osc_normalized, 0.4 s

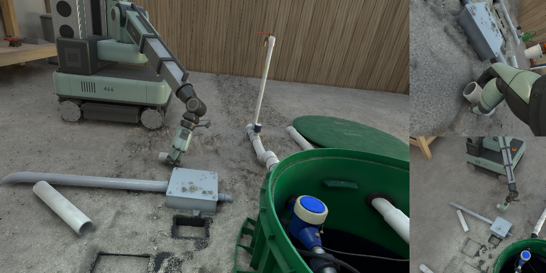R 367 -557 24, -36 19 -91, -10 -98 -16, 46, tips 15 15 125, 21 80 126, 4 73 125, -12 74 122. Camera 415 -1422 530, 7 91 -41, 99 -3 11

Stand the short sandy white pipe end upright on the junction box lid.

[0.000, 0.000, 0.000, 0.000, 0.000, 0.000, 0.17, 0.000, -0.004, -0.002, 0.000, -0.047, 0.000, 0.000, 0.001, -0.005, 0.000, -0.040, 0.000]
